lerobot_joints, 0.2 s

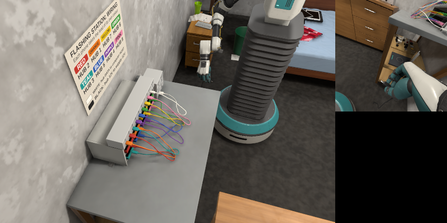R joints -27 34 112 37 -40 16, 312 -312 672, -2 30 -95, 100 -4 -3, 5, tips 17 32 125, 22 54 125, 4 50 122, -10 40 66, -21 39 59. Torso joints 318. Base. Camera 1536 -151 1768, -61 -22 -76, -34 94 0
{"j1.pos": -27.0, "j2.pos": 33.7, "j3.pos": 111.5, "j4.pos": 37.4, "j5.pos": -40.0, "j6.pos": 15.8, "grip.pos": 5, "thumb_x.pos": 16.5, "thumb_y.pos": 32.3, "thumb_z.pos": 125.5, "index_x.pos": 21.5, "index_y.pos": 54.3, "index_z.pos": 124.7, "middle_x.pos": 4.3, "middle_y.pos": 50.2, "middle_z.pos": 121.8, "ring_x.pos": -10.1, "ring_y.pos": 40.3, "ring_z.pos": 66.1, "little_x.pos": -21.2, "little_y.pos": 39.2, "little_z.pos": 59.3, "t1.pos": 318.2, "forward.pos": 0.0, "left.pos": 0.0, "turn_left.pos": 0.0}

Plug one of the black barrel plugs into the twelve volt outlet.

{"j1.pos": -26.7, "j2.pos": 32.6, "j3.pos": 110.2, "j4.pos": 37.7, "j5.pos": -40.5, "j6.pos": 14.4, "grip.pos": 0, "thumb_x.pos": 17.2, "thumb_y.pos": 42.3, "thumb_z.pos": 123.1, "index_x.pos": 20.9, "index_y.pos": 49.5, "index_z.pos": 123.0, "middle_x.pos": 4.4, "middle_y.pos": 46.5, "middle_z.pos": 120.3, "ring_x.pos": -10.1, "ring_y.pos": 40.3, "ring_z.pos": 66.2, "little_x.pos": -20.9, "little_y.pos": 39.2, "little_z.pos": 59.3, "t1.pos": 341.8, "forward.pos": 0.0, "left.pos": 0.0, "turn_left.pos": 0.0}
